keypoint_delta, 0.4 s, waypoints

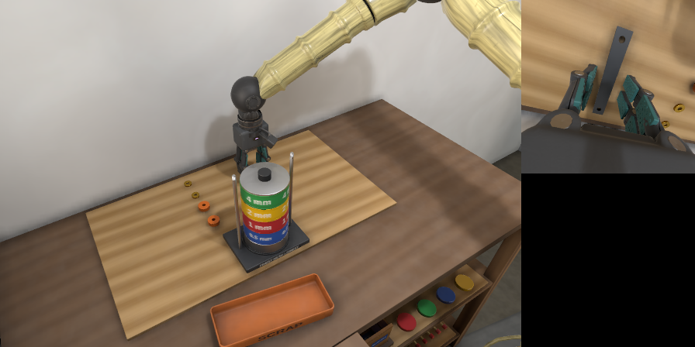R -41 700 835, 0 100 0, -86 0 -50, 47. Base. Camera 748, -2 65 76, 100 3 0

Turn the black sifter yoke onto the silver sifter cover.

R500518500499500500499499500
